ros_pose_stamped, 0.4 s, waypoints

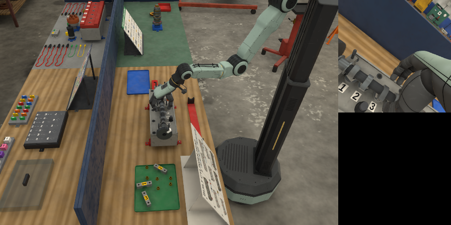R 626 381 196, -2 -2 -100, 96 29 -3, 54, tips 20 20 148, 31 93 150, 8 93 150, -13 49 82. Base. Camera 345 1549 1247, 15 -73 -67, -98 -22 2
pose: {position: {x: 0.6263, y: 0.3808, z: 0.1956}, orientation: {x: -0.594, y: -0.804, z: 0.016, w: 0.001}}
gripper: {position: 0.0539}
thumb: {thumb_x: 0.0196, thumb_y: 0.0197, thumb_z: 0.1484}
index: {index_x: 0.0307, index_y: 0.0926, index_z: 0.1496}
middle: {middle_x: 0.0083, middle_y: 0.0927, middle_z: 0.1498}
ring: {ring_x: -0.0131, ring_y: 0.0486, ring_z: 0.0821}
base: {forward: 0.0000, left: 0.0000, turn_left: 0.000}

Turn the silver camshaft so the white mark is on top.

pose: {position: {x: 0.6190, y: 0.4057, z: 0.2159}, orientation: {x: -0.597, y: -0.802, z: 0.019, w: 0.003}}
gripper: {position: 0.0537}
thumb: {thumb_x: 0.0200, thumb_y: 0.0186, thumb_z: 0.1481}
index: {index_x: 0.0310, index_y: 0.0930, index_z: 0.1494}
middle: {middle_x: 0.0085, middle_y: 0.0929, middle_z: 0.1497}
ring: {ring_x: -0.0131, ring_y: 0.0483, ring_z: 0.0801}
base: {forward: -0.0001, left: 0.0000, turn_left: 0.000}
